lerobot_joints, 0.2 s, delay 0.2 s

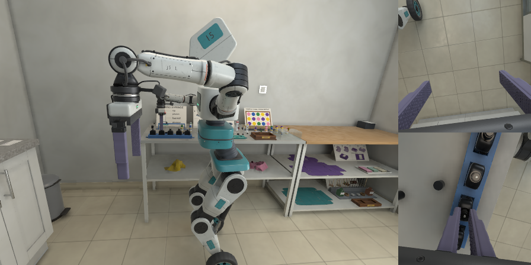R joints 54 72 -49 112 -97 100 -153, 399 -379 80, 0 0 -100, -13 99 0, 16. L joints -12 115 10 72 114 -95 -12, 386 600 244, 0 0 -100, 0 100 0, 128. Torso joints 321. Base. Camera 254 1079 469, -11 -96 -28, -99 10 4
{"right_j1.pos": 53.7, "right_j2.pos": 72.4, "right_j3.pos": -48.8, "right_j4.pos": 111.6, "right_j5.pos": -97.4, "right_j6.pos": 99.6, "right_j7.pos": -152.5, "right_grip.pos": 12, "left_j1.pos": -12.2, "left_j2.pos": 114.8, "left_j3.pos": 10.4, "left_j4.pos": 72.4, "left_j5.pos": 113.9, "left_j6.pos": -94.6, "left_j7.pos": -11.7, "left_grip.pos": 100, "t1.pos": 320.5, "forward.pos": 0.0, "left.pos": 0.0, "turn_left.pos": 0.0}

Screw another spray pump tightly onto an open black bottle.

{"right_j1.pos": 53.1, "right_j2.pos": 72.6, "right_j3.pos": -49.0, "right_j4.pos": 111.5, "right_j5.pos": -97.5, "right_j6.pos": 98.7, "right_j7.pos": -159.1, "right_grip.pos": 0, "left_j1.pos": -12.2, "left_j2.pos": 114.9, "left_j3.pos": 10.5, "left_j4.pos": 72.4, "left_j5.pos": 114.0, "left_j6.pos": -94.5, "left_j7.pos": -11.6, "left_grip.pos": 100, "t1.pos": 320.4, "forward.pos": -0.1, "left.pos": 0.0, "turn_left.pos": 0.0}
